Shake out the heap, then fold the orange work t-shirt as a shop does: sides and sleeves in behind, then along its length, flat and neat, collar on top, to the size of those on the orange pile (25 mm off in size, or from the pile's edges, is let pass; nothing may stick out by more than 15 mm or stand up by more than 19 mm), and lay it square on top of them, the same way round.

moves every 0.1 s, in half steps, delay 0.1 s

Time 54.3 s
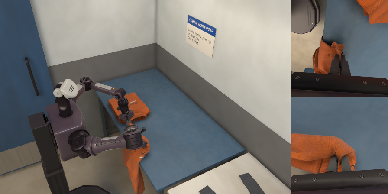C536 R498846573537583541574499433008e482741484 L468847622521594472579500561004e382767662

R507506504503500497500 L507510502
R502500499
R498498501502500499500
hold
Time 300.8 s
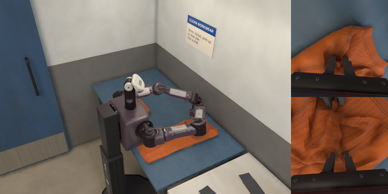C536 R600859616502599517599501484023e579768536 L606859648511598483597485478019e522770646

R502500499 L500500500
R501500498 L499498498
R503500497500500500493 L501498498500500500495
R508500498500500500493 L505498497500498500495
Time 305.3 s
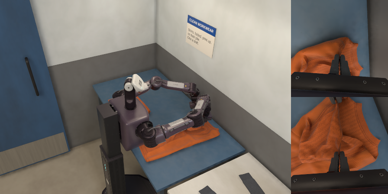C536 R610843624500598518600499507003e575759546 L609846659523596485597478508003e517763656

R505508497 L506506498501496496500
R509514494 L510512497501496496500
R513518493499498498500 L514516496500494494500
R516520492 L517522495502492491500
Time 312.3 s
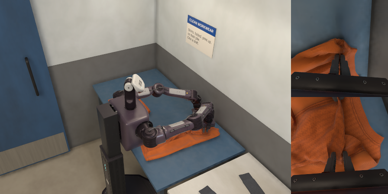C536 R617857621501598518600498508018e575768548 L617859656532594488594470514003e520775649

R504496499
R502492499
R498492499
hold
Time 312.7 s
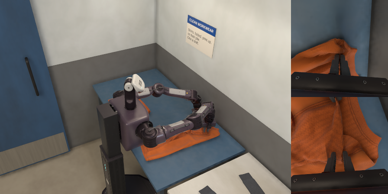C536 R619856621500598518600498508018e575768550 L617859656532594488594470514003e520775649

hold
hold
R498486499
R498472499
R498454499
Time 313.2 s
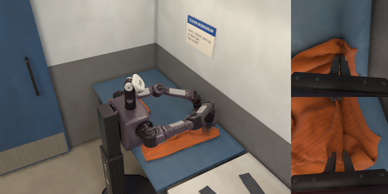C536 R619855621501598518600498508018e575767549 L617859656532594488594470514003e520775650

R491446498500500500504
R467454498502494499500e502470483
R440470499504486499508e507474465
R423480499504482499500e508484461
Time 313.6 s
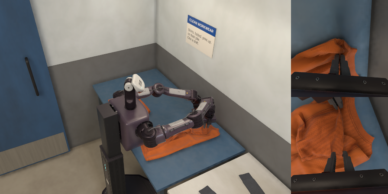C536 R616845621500598518600498509019e575761546 L617859656532594488594470514003e520775650

R415486499504482501505e507490465
R415486499504482501500e505490470
R415488499504482501504
R416488501506480500500
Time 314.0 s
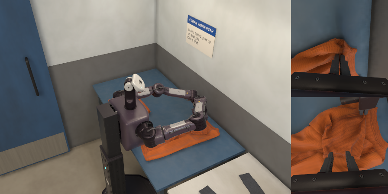C536 R598842621498598522597497523031e577757536 L617859656532594488594470514003e521775649

R416486501506480500505
R416486501504482499500
R416488501504480499505
R415488499504480501500e499494496
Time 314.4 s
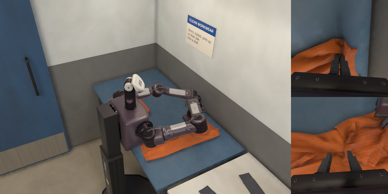C536 R580839621496597525593495537040e578756531 L617859656532594488594470514003e521775649

R417488499504482501503e499496498
R423488499504484501500e499496502
R434490501504486501500
R451492502504488499500
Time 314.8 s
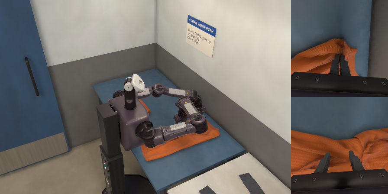C536 R562837621492596528587493549048e577755529 L617859656532594488594470514003e521775649

R465496501502492499500
R481498499
R494498500501498502500
hold
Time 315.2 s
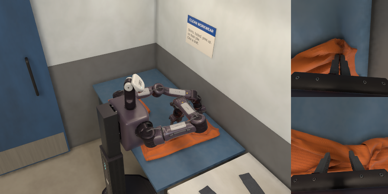C536 R554836621490595529584492554048e577754530 L617859656532594488594470514003e521775649

R498498499500500500500
hold
R498500501
R496506501498504501500
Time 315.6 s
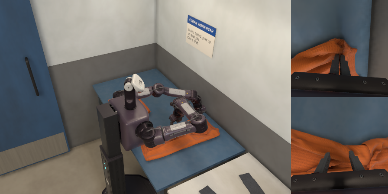C536 R554835621490595529583492555048e577755530 L617859656532594488594470514003e521775649

R492512502496508501500
R486520504496510501500
R483528505494514502500
R479534506492520500500
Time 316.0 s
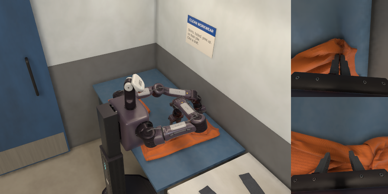C536 R553838622491596527586494551048e577756532 L617859656532594488594470514003e521775649

R477538506492522500500
R475540507492522502500
R476538504492520502500
R484540502494514502500e495516528 L495502497
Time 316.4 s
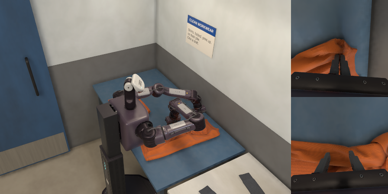C536 R548847623493597523593498536048e577760540 L617859656532594488594470514003e521775649

R492542502496508501500
R496540499 L494502500
R498534501 L494504500
R499526498
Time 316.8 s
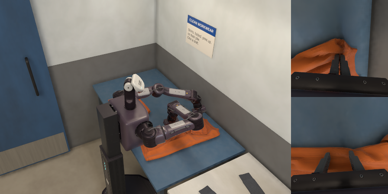C536 R546856623494598520596500529048e576764545 L617859656532594488594470514003e521775649

R499518498
hold
L495506497
hold
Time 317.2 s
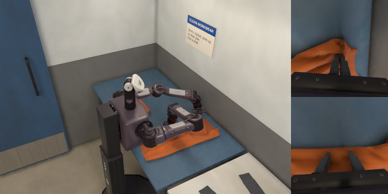C536 R546860623494598520596500530048e576767545 L617859656532594488594470514003e521775649

hold
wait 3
R496504501
R492504502500498500500
R485504504500496500500
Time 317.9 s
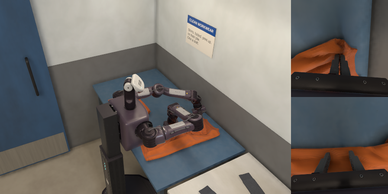C536 R546860623494598520596500530048e576767546 L617859656532594488594470514003e521776649

R481504505500494500500
R477504506500494500500
R473504507500494500500
R472504505501492502500
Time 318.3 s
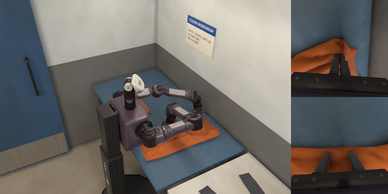C536 R543860625494598520594499533048e575767548 L617859656532594488594470514003e521776649

R472504505501492502500
R473506507500492500500
R473506507498492501500
R477506506498494501500
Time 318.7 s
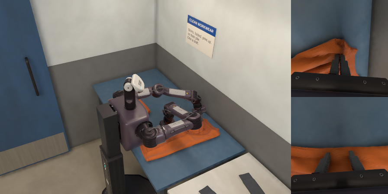C536 R538860626493598520592499538048e574767551 L617859656532594488594470514003e521776649

R478506504500494500500
R482506503
R486506502501498502500
hold
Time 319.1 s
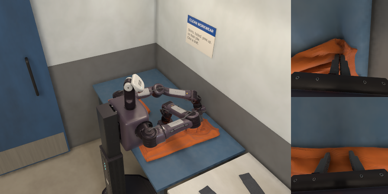C536 R534860628492598519591499542048e573767554 L617859656532594488594470514003e521776649

hold
hold
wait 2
R493506498498498501500
R489506499498496501500
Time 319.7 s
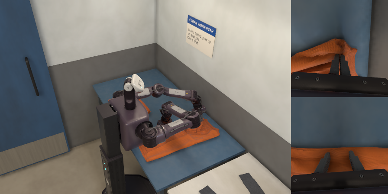C536 R533860628492598519591499542048e573768554 L617859656532594488594470514003e521776649

R485506498500496500500
R484506496501494502500
R482506494499492502500e496498507
R480506495498492501500
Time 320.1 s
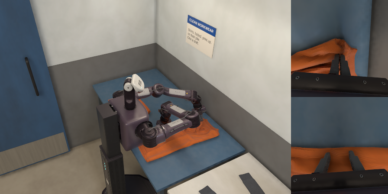C536 R531860628491598519589500545048e573768554 L617859656532594488594470514003e521776649

R478506495500494500500 L494504500
R481506497501494502500
R484508496499494502500
R489508497
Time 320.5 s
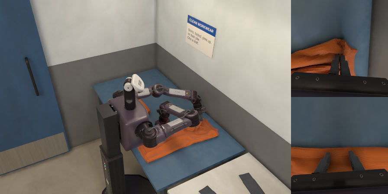C536 R528860627490598518587500549048e572767556 L617859657532594488594470514003e521776649

R491506496
hold
hold
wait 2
R495494495500498500503
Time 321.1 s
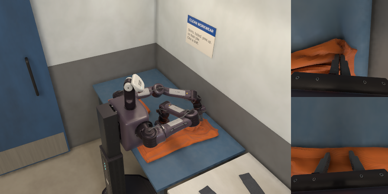C536 R528860627490598518587500550048e572767556 L617859657532594488594470514003e521776649

R495476495500498500506
R499454496 L495504497
R504438493499500502507
R522440474498500501500
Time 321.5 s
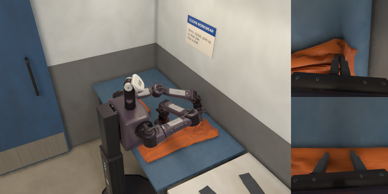C536 R527855626490598518586500551054e572764555 L617859657532594488594470514003e521776649

R542448454498500499504
R551452443498500499500e514464434
R555456440495500497504
R555458440
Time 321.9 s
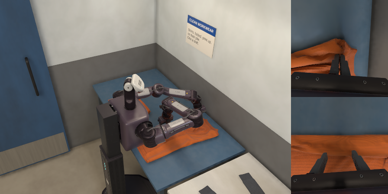C536 R535843618490598516586500551063e575756543 L617859656532594488594470514003e521776649

R555458442496502499504
R555456442495502497500e493456434
R553458441495500497504e487452435
R555456440495500497500e483458434
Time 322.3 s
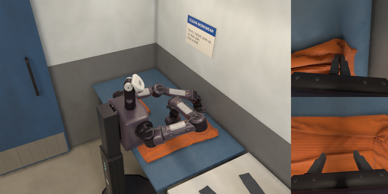C536 R548833605492599513587500550071e576749527 L617859656532594488594470514003e521776649

R555458440495500497504e479462437
R555456442495500497500e475460443
R555458442496500499504e472464447
R555458442496500499500e469466452
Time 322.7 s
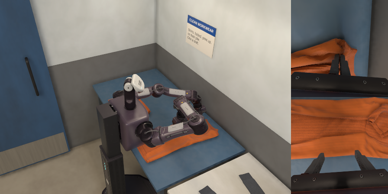C536 R561823591494599510587500550079e571740511 L617859656532594488594470514003e521776649

R553458443495502497504e469468459
R548460448495502497500e477478467
R540466456495500497500e480482478
R531476467e484486488
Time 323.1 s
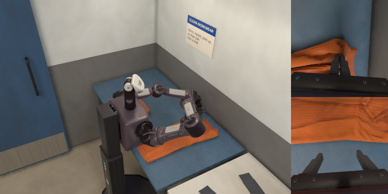C536 R573814579495600508587501549087e565734500 L617859656532594488594470514003e521776649

R519482478498500499500
R510490489
hold
hold
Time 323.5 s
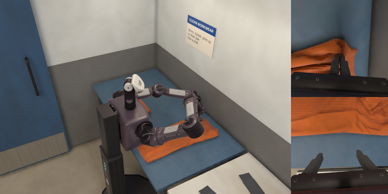C536 R578810573496600506587501550087e562732497 L617859656532594488594470514003e521776649

hold
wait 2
R497500503
hold
hold
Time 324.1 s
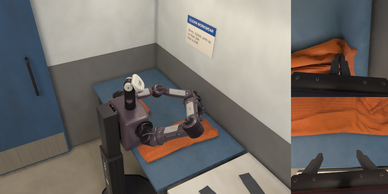C536 R578810573496600506587501550087e562732497 L617859656532594488594470514003e521776649

hold
R505504511500502500500
R512510522500504500503
R521518534500504500500
R528524544502506499505
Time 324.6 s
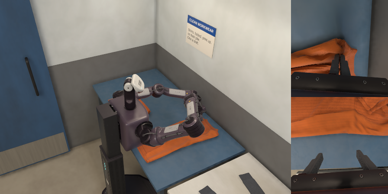C536 R580812576496600506588501548087e563732500 L617859656532594488594470514003e521776649

R533530554502508499500
R536534561502508499503
R539536564502508499500e519512572
R539536562502510499500
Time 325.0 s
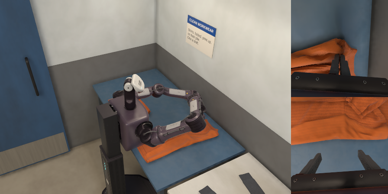C536 R587818587496600507590501543095e568734512 L617859656532594488594470514003e521776649

R539534562502510499500
R539534562502510499503
R535530555502508499500
R529526548502506499500
